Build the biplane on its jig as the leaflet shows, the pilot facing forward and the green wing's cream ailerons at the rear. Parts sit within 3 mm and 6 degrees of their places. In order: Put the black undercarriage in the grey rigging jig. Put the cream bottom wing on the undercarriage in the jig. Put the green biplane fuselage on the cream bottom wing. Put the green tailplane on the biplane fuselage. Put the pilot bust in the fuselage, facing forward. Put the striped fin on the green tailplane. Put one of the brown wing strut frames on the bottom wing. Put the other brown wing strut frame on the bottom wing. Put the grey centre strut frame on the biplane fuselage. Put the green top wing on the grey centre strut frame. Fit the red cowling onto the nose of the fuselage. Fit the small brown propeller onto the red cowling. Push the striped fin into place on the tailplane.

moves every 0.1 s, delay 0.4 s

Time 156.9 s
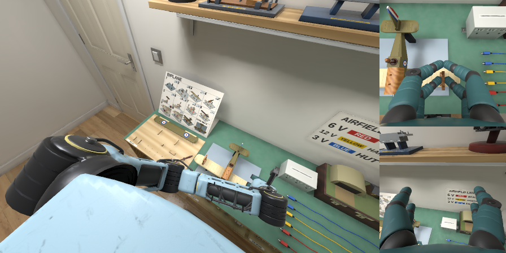C552 R617535271536529588592505461112t519434631i519566631m481566631r481434631e609584184 L573647287533582547582499443000t519508630i519495631m481492631r481510631e482611284 E533552

hold
L498499500
hold
hold
L498499500
Li500503498
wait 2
L498500500
L498501500
L498501500i500504499
L498501500
L498502500
L498503500
L499503500
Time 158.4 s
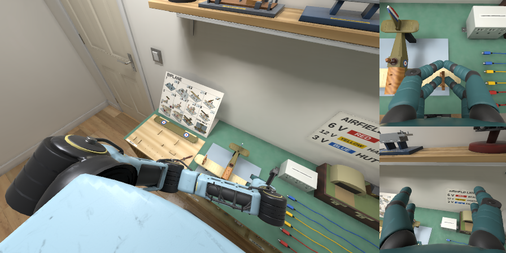C552 R617535271536529588592505461112t519434631i519566631m481566631r481434631e609584184 L573647287533582547582499443000t519508630i519494630m481492631r481510631e482611285 E533552

L499503500
L499504500
L499504500i500503498
L499503500
Lr500498499
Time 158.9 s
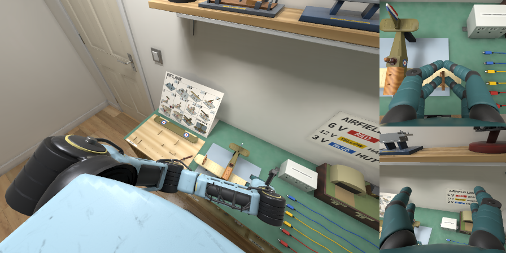C552 R617535271536529588592505461112t519434631i519566631m481566631r481434631e609584184 L572649287533582547582499443000t519508630i519495631m481492631r481510631e481611284 E533552

Lr500499499
Lm500501499
Lr500500499
Lm500500499
hold
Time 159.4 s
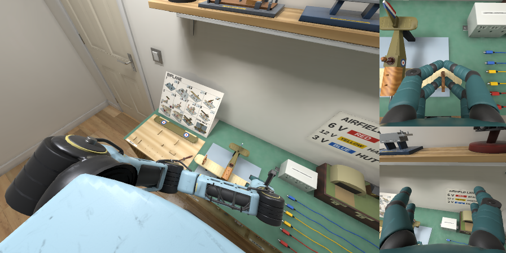C552 R617535271536529588592505461112t519434631i519566631m481566631r481434631e609584184 L573650287533582547582499443000t519508630i519494630m481495630r481506630e481611284 E533552

L498496500m500499500r500501500
L498494500
hold
L499497500
hold
Lt500497501i500501501m500498502r500502502
Lm500498502
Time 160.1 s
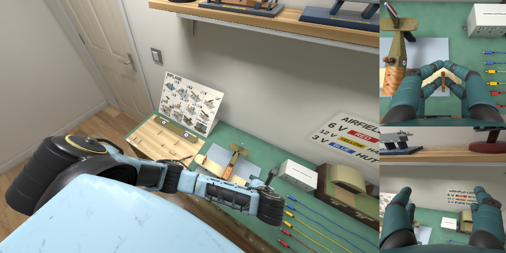C552 R617535271536529588592505461112t519434631i519566631m481566631r481434631e609584184 L572649287533582547582499443000t519508630i519494630m481495629r481508629e481611284 E533552

Lr500501501
Lm500501500r500498500
Lt500498499i500503499r500497500
Lr500497500
Lt500497499i500505498m500501499r500499499
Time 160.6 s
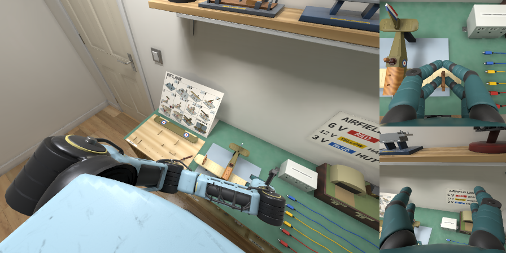C552 R617535271536529588592505461112t519434631i519566631m481566631r481434631e609584184 L573649287533582547582499443000t519506632i519493632m481493631r481510631e481611284 E533552

Lt500495498i500508497m500504498r500497498
Lr500497498
hold
Li500507497
Lt500496498
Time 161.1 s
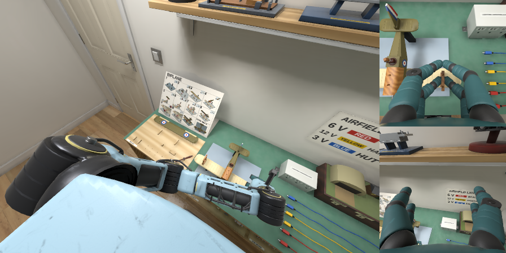C552 R617535271536529588592505461112t519434631i519566631m481566631r481434631e609584184 L573649287533582547582499443000t519506632i519493632m481494631r481508631e481611284 E533552

hold
Li500506497
hold
L498502499501499499500t500497498r500498499
L499504499502499499500m500502499
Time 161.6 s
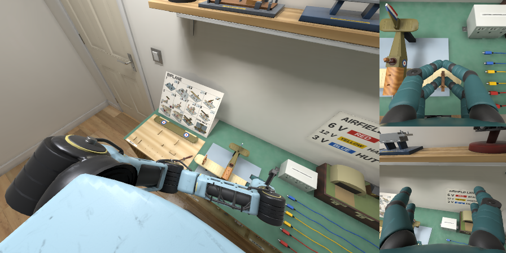C552 R617535271536529588592505461112t519434631i519566631m481566631r481434631e609584184 L573649287533582547582499443000t519506631i519494632m481494630r481507630e481611284 E533552

L499505499502499499500
L499505499i500505497
L498504499m500501499r500500499
L498504500
L499504501t500497499m500500499
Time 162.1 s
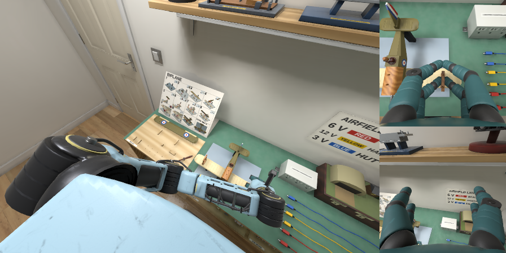C552 R617535271536529588592505461112t519434631i519566631m481566631r481434631e609584184 L573650287533581549583500444000t519506631i519494632m481495630r481506630e481611284 E533552

Li500505498m500499500r500501500
L499503500t500498499
Lm500499500
Lr500501500
Li500504498
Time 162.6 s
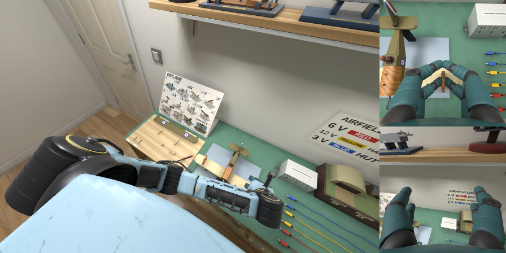C552 R617535271536529588592505461112t519434631i519566631m481566631r481434631e609584184 L573651287534581549583499444000t519506631i519493631m481495629r481507629e481611284 E533552

hold
Lr500499500
L499501501
L499502501m500501500
L499503501
L499502501t500498499m500502500r500498500
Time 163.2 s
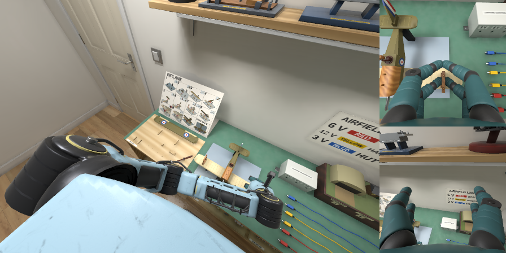C552 R617535271536529588592505461112t519434631i519566631m481566631r481434631e609584184 L573652287534581549583499444000t519506631i519493631m481494629r481509629e481611283 E533552

Lr500497500
Lm500503500
Lr500497499
Lr500497499
Lm500503499
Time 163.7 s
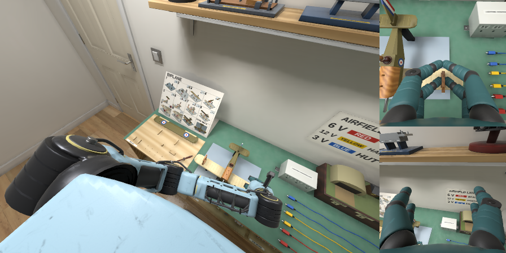C552 R617535271536529588592505461112t519434631i519566631m481566631r481434631e609584184 L573653288533581549583500444000t519506631i519493631m481494630r481508630e481611283 E533552

hold
Lt500499499i500503498
Lt500503500i500498499m500499500r500500499
Lt500509500i500491500m500493500r500505500
Lt500512501i500488501m500491501r500507501
Lt500509500m500492501r500507501
Lt500504501i500495501r500504501
Lt500499500i500499500
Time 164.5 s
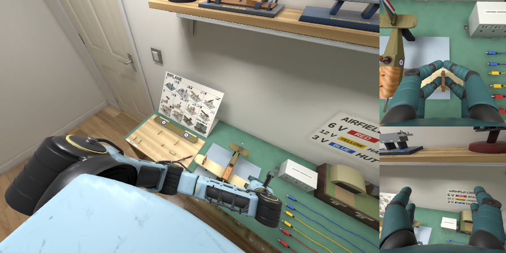C552 R617535271536529588592505461112t519434631i519566631m481566631r481434631e609584184 L573653288533581549583500444003t519510631i519491630m481492630r481509630e481611283 E533552

Lt500499500
Lt500499500i500501500
hold
Lt500499500i500501500
hold
Lt500499500i500501500
L499498500
L498496500
L498492499e502498504
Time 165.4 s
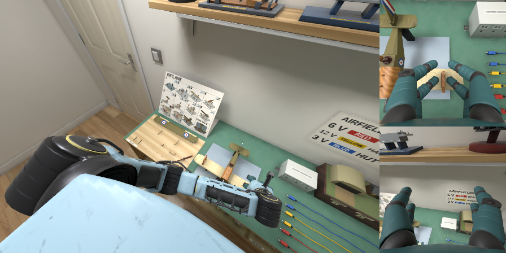C552 R617535271536529588592505461112t519434631i519566631m481566631r481434631e609584184 L573653288533581549583500444017t519516631i519483631m481485631r481516631e481611283 E533552

L498489499
L499489500
L499490500
L499493500
L499495500
hold
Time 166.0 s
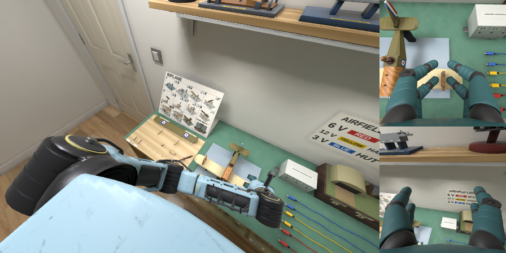C552 R617535271536529588592505461112t519434631i519566631m481566631r481434631e609584184 L573650287534581549583499444016t519516631i519484631m481485631r481516631e481611284 E533552

hold
hold
L497490500500498500500t500508500i500492500m500491500r500508500
L494481500499495500500t500517500i500483500m500482500r500517500
L486474503499490500500m500484500r500516500
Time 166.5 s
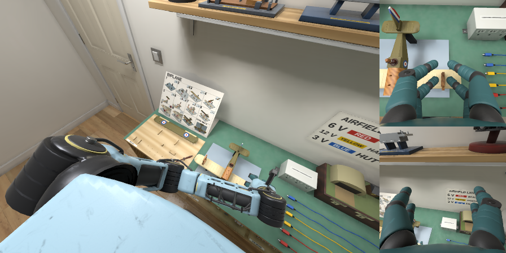C552 R617535271536529588592505461112t519434631i519566631m481566631r481434631e609584184 L573648288534581549583499444016t519516631i519484631m481485631r481516631e482611285 E533552

L477473506500486500500
L464479511500482500500e487509490
L453487515500480500500e476515479
L443498518500479501500e464520469
L439504520501481501500e458519464
L436509521501484501500e452516462
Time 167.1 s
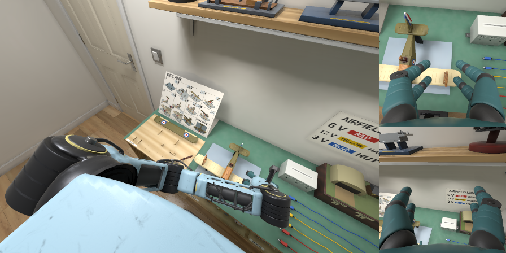C552 R617535271536529588592505461112t519434631i519566631m481566631r481434631e609584184 L568640289528581552589499454048t519533631i519468631m481468631r481532631e480612283 E533552

L436510522501488501500e449511461
L436511522501491501500e447505460
L436512523501494502500e448500459
L436512524e448495461
L436512524e445491474
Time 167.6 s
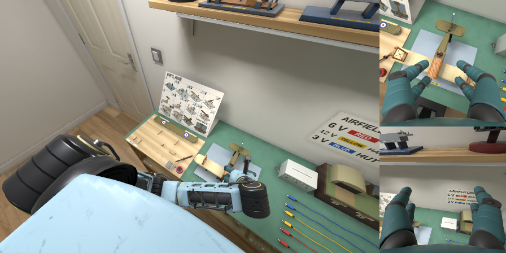C552 R617535271536529589592505461112t519434631i519566631m481566631r481434631e609584184 L544639297514582556598498479050t519533631i519467631m481467631r481533631e461619269 E533552

L436511524501501501500
L436511525501503501500
L436511525501506501500e431476508
L436512524501509501500e428467513
L436514520501513501500e424454517
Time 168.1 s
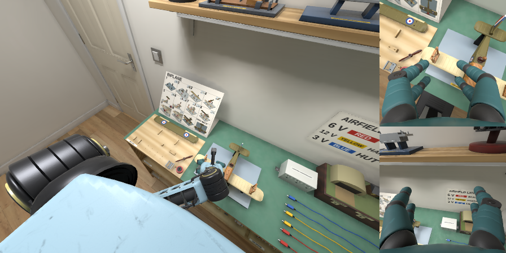C552 R618535271536529589592505461112t519434631i519566631m481566631r481434631e609584184 L517644307510582556599499485050t519533631i519467631m481467631r481533631e438617256 E533552

L438516516500517501500
L444520511500519500500
L452524507500519500500
L463528503500516500500e469455517
L475529501500513500500e483472515
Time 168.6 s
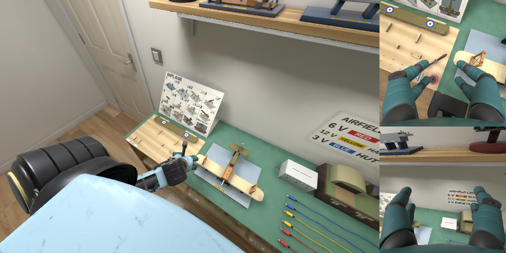C552 R618535271536529589592505461112t519434631i519566631m481566631r481434631e610584184 L490650317516582555596500472050t519533631i519467631m481467631r481533631e406601262 E533552

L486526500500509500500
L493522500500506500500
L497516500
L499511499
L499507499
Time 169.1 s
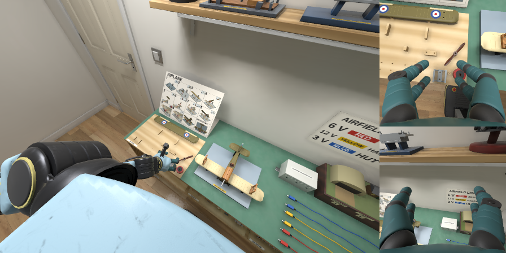C552 R618535271536529589592505461112t519434631i519566631m481566631r481434631e610584184 L474661320530582549586499449050t519533631i519467631m481467631r481533631e393584269 E533552

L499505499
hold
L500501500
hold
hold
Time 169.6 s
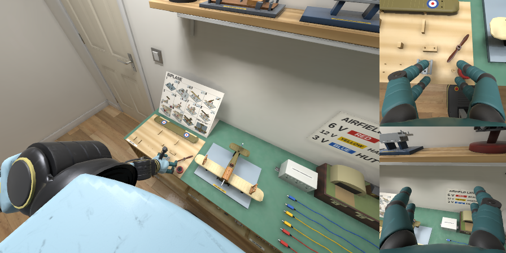C552 R618535271536529588592505461112t519434631i519566631m481566631r481434631e610584184 L473667320531582548584499446050t519533631i519467631m481467631r481533631e394585268 E533552

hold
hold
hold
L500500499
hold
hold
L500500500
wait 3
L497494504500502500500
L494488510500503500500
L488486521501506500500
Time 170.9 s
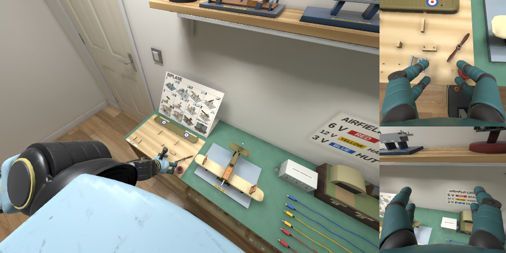C552 R618535271536529588592505461112t519434631i519566631m481566631r481434631e610584184 L473668320531582548584499446050t519533631i519467631m481467631r481533631e394586268 E533552

L484488530501508501500
L483493535501509500500
L484498533500508500500
L488504524500506500500
L493509514e502500509
L497510506
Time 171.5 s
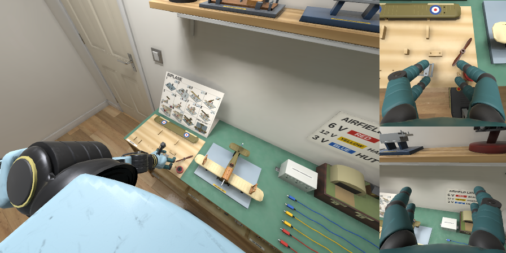C552 R618535271536529589592505461112t519434631i519566631m481566631r481434631e610584184 L469664328534582546580500440050t519533631i519467631m481467631r481533631e391576279 E533552

L499510501
L499507499
L499505499
L499503499
hold
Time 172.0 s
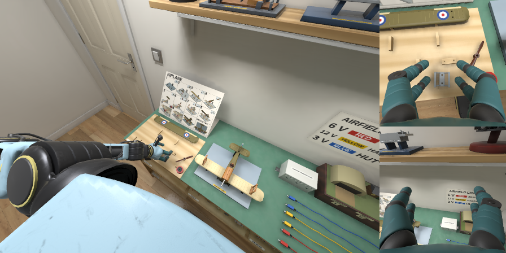C552 R618535271536529588592505461112t519434631i519566631m481566631r481434631e610584184 L466666336538582543576500435050t519533631i519467631m481467631r481533631e391575284 E533552

hold
hold
L500505499
L499510499
L499513499
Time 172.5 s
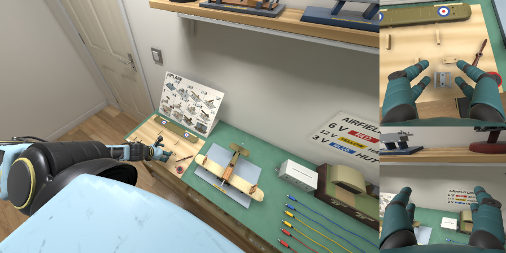C552 R618535271536529588592505461112t519434631i519566631m481566631r481434631e610584184 L465668336537582543576500435050t519533631i519467631m481467631r481533631e392576283 E533552

L499511499
L500507499
hold
hold
hold
Lt500495500i500505500m500505500r500495500
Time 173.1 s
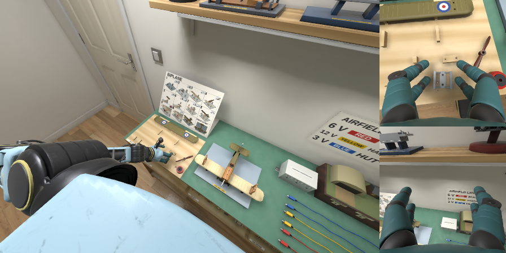C552 R618535271536529588592505461112t519434631i519566631m481566631r481434631e610584184 L465673336537582544576500435050t519533631i519467631m481467631r481533631e393580282 E533552

hold
Lt500495500i500505500m500505500r500495500
Lt500495500i500505500m500505500r500495500
Lt500496499i500506499m500506499r500494499
Lt500498500i500503500m500503500r500497500
Lt500497499i500504499m500505499r500495499
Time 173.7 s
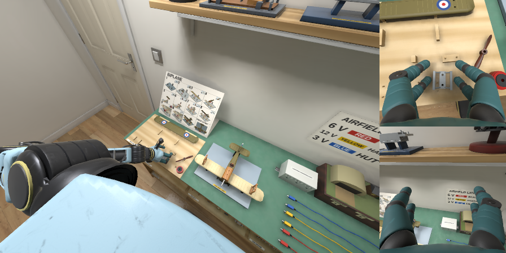C552 R618535271536529588592505461112t519434631i519566631m481566631r481434631e610584184 L465673336537582543576500435042t519529631i519470631m481471631r481529631e393580282 E533552

Lt500500501i500500501m500502500r500498500
Li500499500m500503500
Lt500501500i500499500
Lr500497500
Lm500504499r500496499
hold
L500499499
L500497500m500504499r500495499
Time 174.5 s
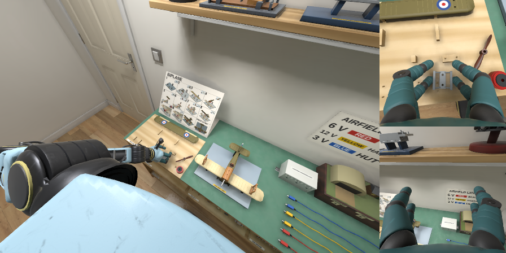C552 R618535271536529588592505461112t519434631i519566631m481566631r481434631e610584184 L465673336537582543576500435033t519525631i519475631m481474632r481527631e393580282 E533552

L499495500
L499493500m500505498
L500492499
L500492499r500494499
L500494499m500505499
hold
Lm500506499r500493499
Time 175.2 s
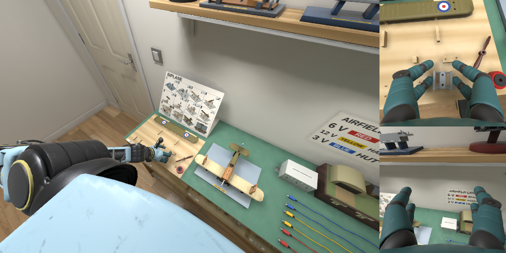C552 R618535271536529588592505461112t519434631i519566631m481566631r481434631e610584184 L465671336537582543576500435033t519525631i519475631m481474631r481527631e392578283 E533552

L499499499
hold
Lm500507499
Lr500493498
hold
L500498499m500508499
L504492498r500493498
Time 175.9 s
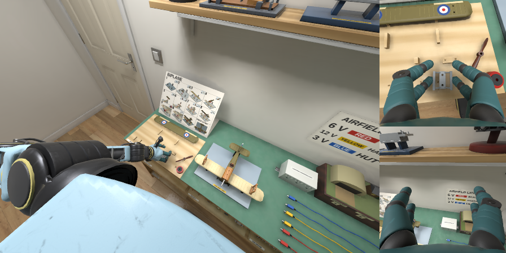C552 R618535271536529588592505461112t519434631i519566631m481566631r481434631e610584184 L465669336537582543576500435033t519525631i519475631m481474631r481526631e392577283 E533552

L510484496r500492498
L522477491e500498504
L534474486500499500500m500509499e504507503
L546471482e509520501
L553470479500498499500m500509498e515531498
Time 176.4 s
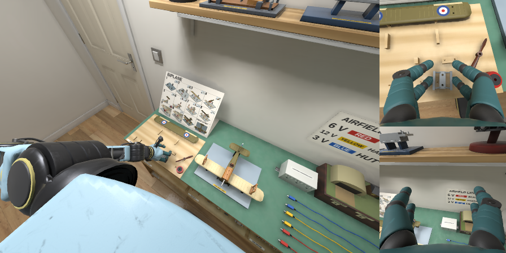C552 R618535271536529588592505461112t519434631i519566631m481566631r481434631e610584184 L467667335537582543576500435033t519525631i519475631m481474631r481526631e392576283 E533552

L557469478500498499500
L559468477500498499500r500491498
L559468477m500510497
L559468477500498499500e548552496
L559469477
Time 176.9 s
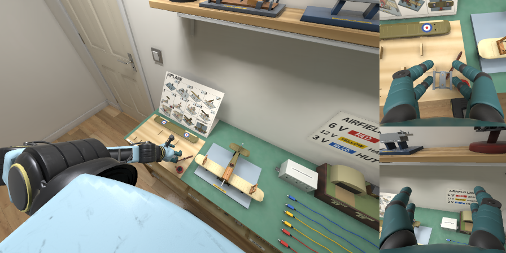C552 R618535271536529588592505461112t519434631i519566631m481566631r481434631e610584184 L485655328536582544577500437033t519525631i519475631m481474632r481526631e396585283 E533552

L559469477499498499500
L559468477
L558468477499498500500r500490498e574533500
L559470477500498500500m500510497e576524501
L559474477500498499500e575516500
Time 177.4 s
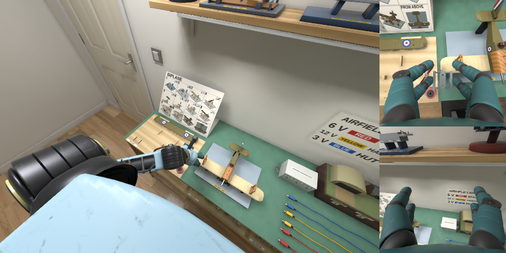C552 R618535271536529588592505460112t519434631i519566631m481566631r481434631e610584184 L511642318535582546579500439033t519525631i519475631m481474631r481526631e417608280 E533552

L557488477e566509496
L551504479500499499500m500510497r500489498e552505493
L537521484e531502492
L523531490500499499500e512501493
L509532495m500511498e499500495
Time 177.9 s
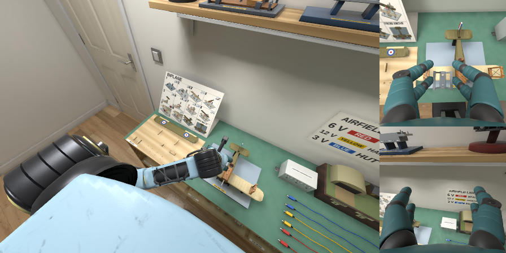C552 R618535271536529588592505460112t519434631i519566631m481566631r481434631e609584184 L536631309534582546581500442033t519525631i519475631m481475631r481526631e449618279 E533552

L502529498r500488497e494500497
L498521500
L498515500
L498510500
L498507500r500488497
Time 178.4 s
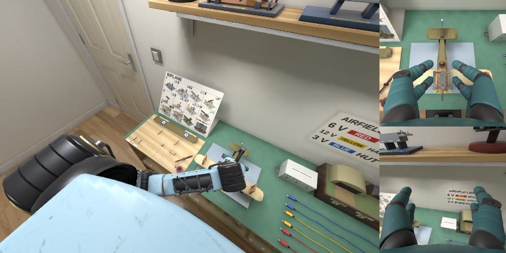C552 R617535271536529588592505461112t519434631i519566631m481566631r481434631e609584184 L547642304533582547582500443033t519525631i519475631m481475631r481526632e456619277 E533552

L498505500
Lr500487496
Lm500512497
hold
hold
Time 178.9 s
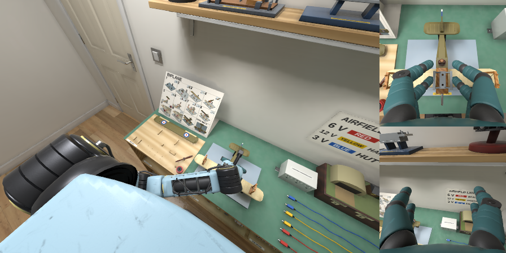C552 R617535271536529588592505461112t519434631i519566631m481566631r481434631e609584184 L547646305533582547582499443033t519525631i519475631m481474631r481526631e454619276 E533552

L499500499
L499501499
L498502499500499500500
L498503500500499501500m500513496
L498504500r500487497
L499504500
L499504500
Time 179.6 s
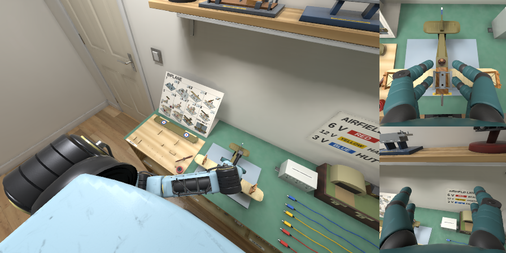C552 R617535271536529588592505461112t519434631i519566631m481566631r481434631e609584184 L547647304533582547582499443033t519525631i519475631m481474631r481525631e454619276 E533552

L499504499m500513496
L498504499
L498503499
Lr500486496
Lm500514497
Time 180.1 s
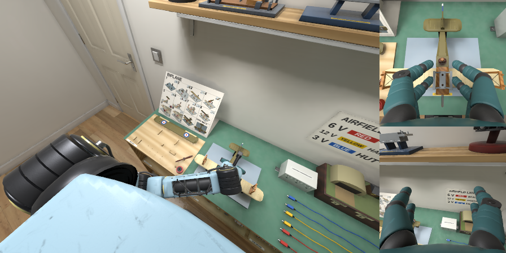C552 R617535271536529588592505461112t519434631i519566631m481566631r481434631e609584184 L547649304532582547583500443033t519525631i519475631m481474631r481526631e454619276 E533552

hold
hold
Lt500508500i500492500m500505498r500494498
Lm500504498r500496498
Lm500503498r500497498
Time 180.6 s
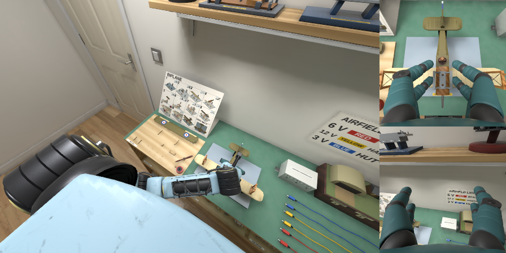C552 R617535271536529588592505461112t519434631i519566631m481566631r481434631e609584184 L547650304532582547582500443033t519525631i519475631m481474631r481526631e454619276 E533552

L499500500m500502498r500498498
Lm500501499r500499499
Lm500500499r500500499
Lm500499500r500501500
Lm500498500r500502500
L499498500m500497501r500502501
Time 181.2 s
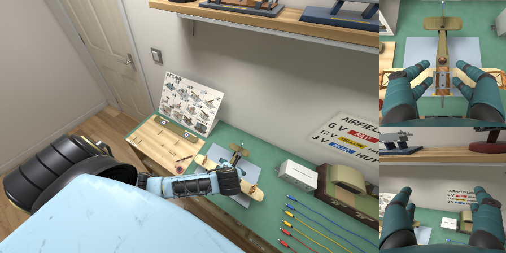C552 R617535271536529588592505461112t519434631i519566631m481566631r481434631e609584184 L547650304532582547583500443049t519533631i519468631m481472630r481528630e454619276 E533552

L499497500m500496501r500504501
L499494500m500496501r500504501
L498492500
L498491500
L498491500
L499493500
hold
L499498499
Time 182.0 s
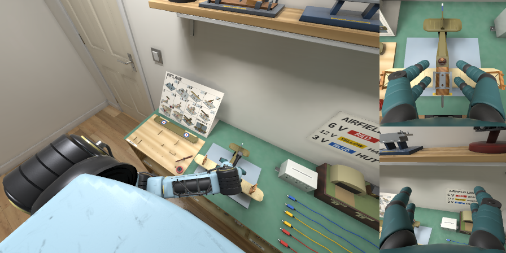C552 R617535271536529588592505461112t519434631i519566631m481566631r481434631e609584184 L547648304532582547582500443049t519533631i519468631m481468631r481532631e454619276 E533552

hold
hold
hold
hold
hold
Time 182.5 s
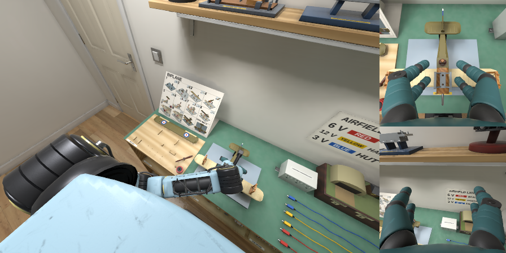C552 R617535271536529588592505461112t519434631i519566631m481566631r481434631e609584184 L547646304532582547582500443049t519533631i519468631m481468631r481532631e455619276 E533552

L498500500
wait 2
L497489501499502500500t500508500i500492500m500492500r500508500
L494480504498505501500e500499510
L486473514497509502500e493497519
L476474525496513504500
L466482537495518505500
L460493544494521505500
L457502546494522506500
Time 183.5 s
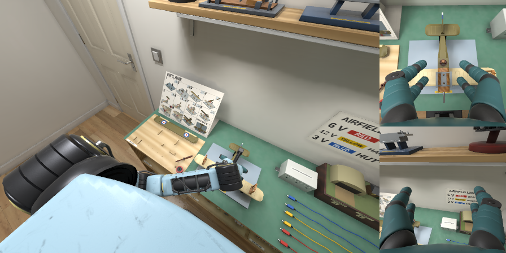C552 R617535271536529589592505461112t519434631i519566631m481566631r481434631e609584184 L545641306534583544580500439063t519540631i519461631m481461631r481539631e454619278 E533552

L458507545495522506500e461482531
L460509543495522507500
L461510542496522508500
L463510541496522508500
L463511540497522508500
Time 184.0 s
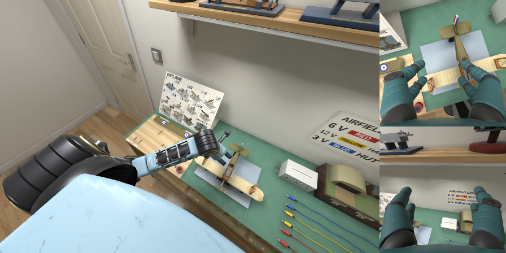C552 R617535271536529589592505461112t519434631i519566631m481566631r481434631e610584184 L530638323537589526558500419064t519540631i519460631m481460631r481540631e440614290 E533552

L464510539497522508500
L464510539498522508500
L464510539498522508500
L464510539499522509500
L464510539500522509500
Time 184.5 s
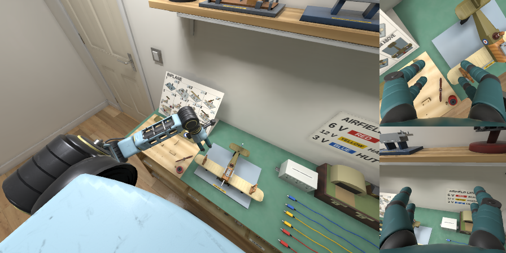C552 R618535270536529589592505461112t519434631i519566631m481566631r481434631e610584184 L514643340532594509528500404064t519540631i519460631m481460631r481540631e429605301 E533552

L464511538500522509500
L463511539501522509500
L463511540502522509500
L461513541503523509500
L461516541503522508500
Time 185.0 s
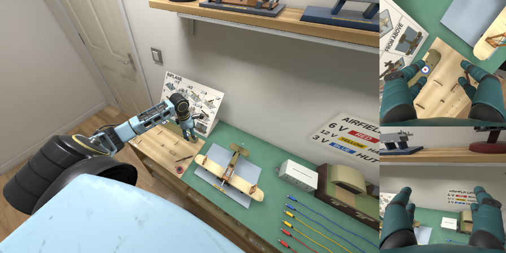C552 R617535270536529588592505461112t519434631i519566631m481566631r481434631e610584184 L499648357521598498495499400064t519540631i519460631m481460631r481540631e428598310 E533552

L463522539503521508500
L467527535504520507500
L474532527504517507500
L481533519504514506500
L490530510503510504500
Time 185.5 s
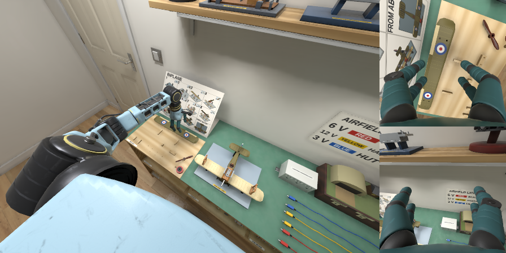C552 R617535270536529588592505461112t519434631i519566631m481566631r481434631e610584184 L482655375508600496463499407064t519540631i519460631m481460631r481540631e431592317 E533552

L495524504503507503500
L499518500
L500513499
L500508499
L500505499
